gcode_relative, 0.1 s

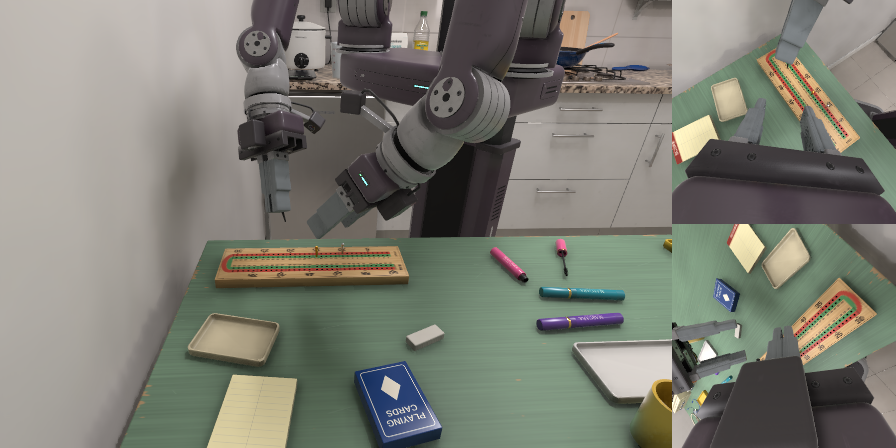R 503 101 132, 24 48 -84, 26 -87 -42, 3. L 476 194 136, 22 -62 -75, -98 -18 -13, 50. Camera 791 552 386, -59 -66 -47, -75 66 2

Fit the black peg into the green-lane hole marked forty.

T1 G91 G1 X0.8 Y-0.3 Z-6.4 A-3.5 B-0.3 C0.3 S0.0
T2 G91 G1 X-1.5 Y6.2 Z-2.9 A0.3 B0.6 C0.0 S49.8
